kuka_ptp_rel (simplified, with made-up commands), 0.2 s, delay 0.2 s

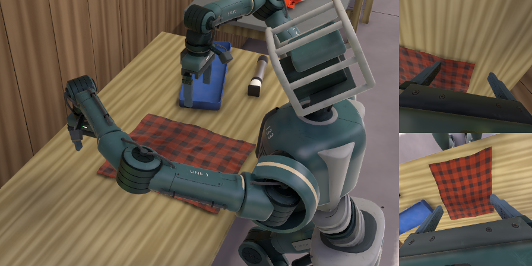R joints 133 19 -93 94 -49 98 -103, 352 -26 272, 0 0 -100, 0 100 0, 110. L joints 107 26 -100 64 111 -94 -52, 563 160 129, -5 -10 -99, 100 0 -5, 110. Torso joints 246. Base. Camera -130 1099 1093, 30 -72 -62, -92 -40 2

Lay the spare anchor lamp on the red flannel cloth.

R: PTP_REL {A1 0.06, A2 -0.03, A3 0.04, A4 -0.14, A5 0.06, A6 0.12, A7 -0.05}
L: PTP_REL {A1 1.23, A2 -1.37, A3 -1.77, A4 -0.67, A5 -0.24, A6 0.22, A7 -0.42}
SET_torso({t1 -0.9})
